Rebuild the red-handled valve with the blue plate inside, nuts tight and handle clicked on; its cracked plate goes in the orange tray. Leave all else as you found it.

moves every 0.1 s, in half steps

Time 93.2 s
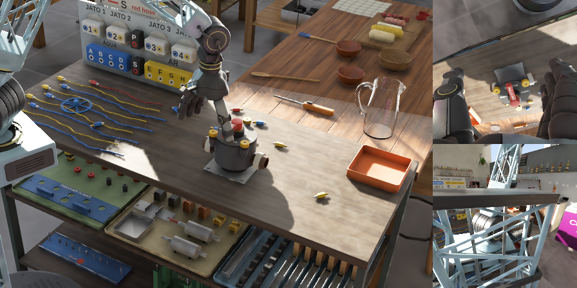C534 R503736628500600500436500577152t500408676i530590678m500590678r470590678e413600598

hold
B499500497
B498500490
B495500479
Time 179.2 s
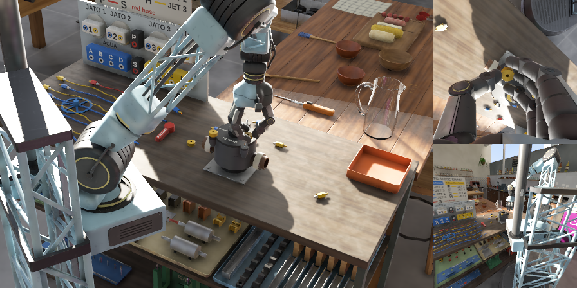C534 R534748637500600500400500500021t500482675i530509675m500527680r470507674e515613546

R525526437500586500500t500513495m500478493e466474494
R526540435500598500500
R525548439500606500500t500511496m500478493r500501501
R522552445500608500500t500510497i500501501m500479493
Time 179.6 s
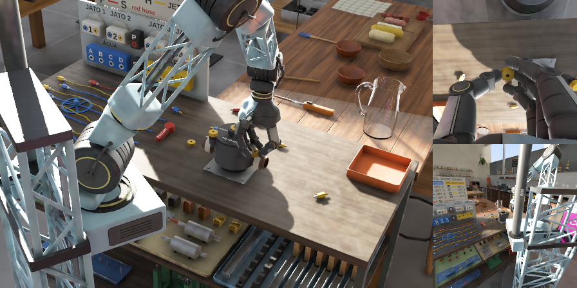C534 R540757625500600500423500564021t500482675i530509675m500527680r470508675e509608547

R517556452500606500500
R516558453499606499500t500509496r500501500
R515560458499604499500t500508497i500501500m500483495r500502500
R515564463499602499500t500507497i500502500m500484495
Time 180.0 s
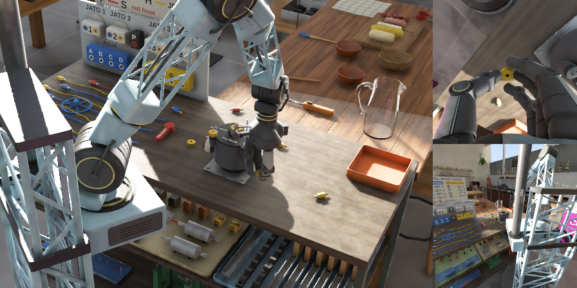C534 R543769616499600500487500599022t500481675i530510676m500527680r470509675e508607554

R513568465499596499500t500506498m500483495r500502501
R512572472499588499500t500508497m500482494e528522548
R507570479500572497500t500510496i500499500m500481494r500499500
R504564487500546497500t500511496
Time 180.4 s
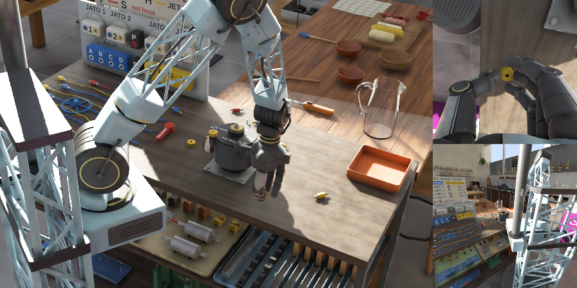C534 R546784611500600500543500590022t500481675i530511676m500526680r470510676e513612564

R503552494500524497500t500507498i500499500m500489497r500499500
R500538500500510500500t500501500i500501500m500498500r500501500
R500522500t500499500m500501500
R499510499i500502500r500502500
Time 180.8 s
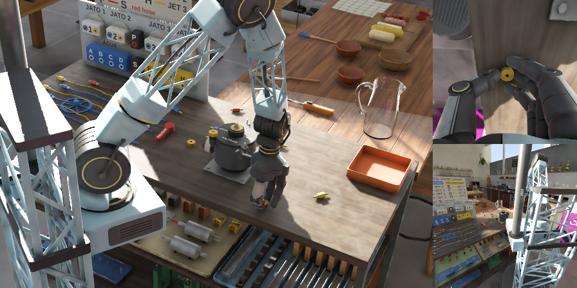C534 R546790610499600500549500587025t500479676i530512676m500527680r470510676e518617569

Rt500499499i500502500m500501499r500502500
Rt500499500i500503500m500501500r500503500
Rt500495500i500505500m500504500r500505500
Rt500491500i500511501m500507499r500513501
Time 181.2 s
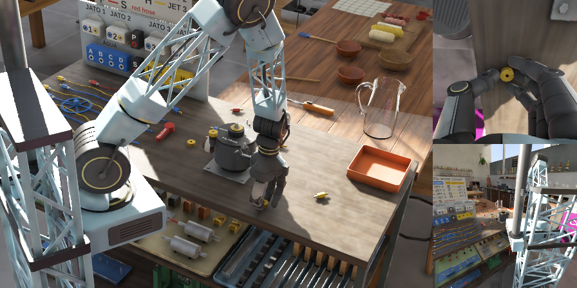C534 R546791610500600500549500587028t500477676i530516676m500529679r470514676e518617570

Rt500488500i500514502m500510499r500516502
Rt500492500i500512502
Rt500496500r500508501
Rm500501500
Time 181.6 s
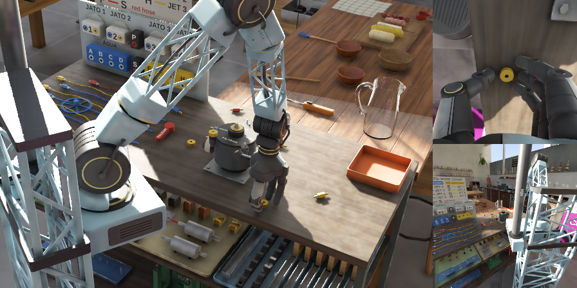C534 R546791610500600500549500587046t500468676i530528678m500538678r470529678e518617570

R500486500m500497500
R500468500i500501500m500496500
R499444501500506500500m500495500
R496428504500516500500m500496500
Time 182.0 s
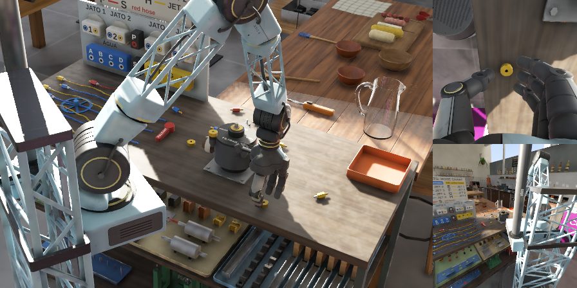C534 R546783611500600500551500586042t500468676i530529678m500533678r470530678e514613567

R487412518500542500500m500497500
R476404532500572500500m500497500
R466412545500590500500
R460426550500594500500m500499500
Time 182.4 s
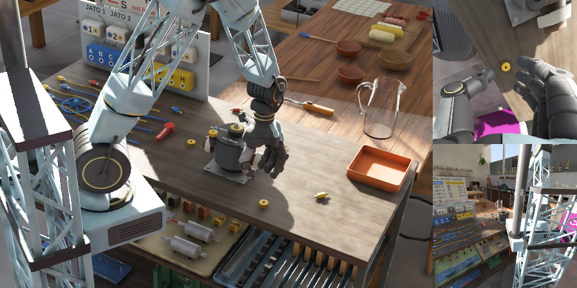C534 R540765617501600500586499550039t500468676i530530678m500530678r470530678e497602567

R457442553500592500500
R458452555500588500500e443480525
R458462555501584501500e452486522
R460470553501582501500e457488525
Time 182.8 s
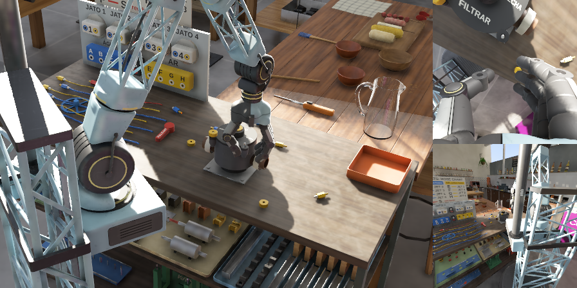C534 R532756628500600500600500491039t500468676i530530678m500530678r470530678e483597572

R457474553501580501500e460492528
R457476553500580500500e464492527
R457482553500578500500e469496525
R457484556500576500500
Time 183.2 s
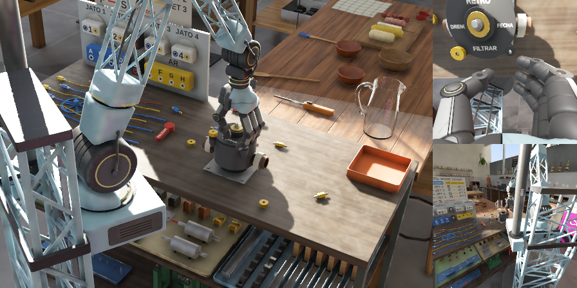C534 R522751639500600500580500439039t500468676i530530678m500530678r470530678e476595578

R454488559500574500500
R451492562500574500500
R448496565500572500500
R450504563500564500500
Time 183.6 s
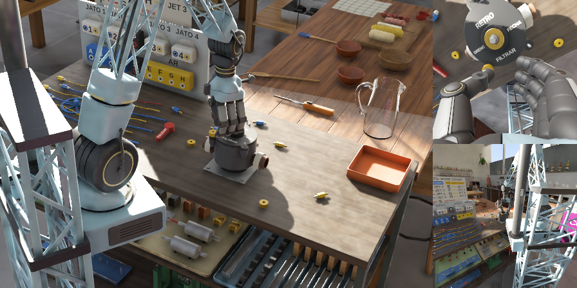C534 R512750651500600499540499408039t500468676i530530678m500530678r470530678e470596584

R456512558500550500500
R470522541501530501500
R483524522
R494518506
